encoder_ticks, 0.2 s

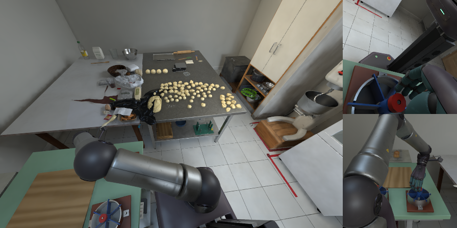R joints -67 63 -26 66 18 93 165, 365 368 105, 0 0 -100, -57 -82 0, 38, tips 15 20 125, 21 73 125, 4 74 125, -13 74 122, -27 76 109. Torso joints 752. Base. Camera 18 134 811, 64 -19 -74, -29 -96 0
1288,2762,1747,2797,2249,3104,3928,38,15,20,125,21,73,125,4,74,125,-13,74,122,-27,76,109,752,0,0,2048

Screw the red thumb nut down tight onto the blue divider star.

1217,2729,1753,2864,2092,3005,3717,38,15,20,125,21,73,125,4,74,125,-13,73,122,-28,76,109,752,0,0,2048
